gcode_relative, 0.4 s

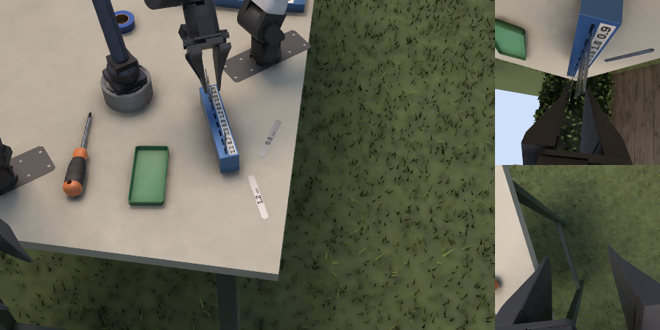R 346 -349 115, 36 35 -87, 65 -76 -4, 75. L 161 106 103, 69 -23 -69, 32 95 1, 22. Camera 898 -306 970, -50 34 -80, 55 83 0

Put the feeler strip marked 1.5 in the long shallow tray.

T2 G91 G1 X0.1 Y-0.7 Z0.3 A-0.2 B-0.1 C0.0 S0.0
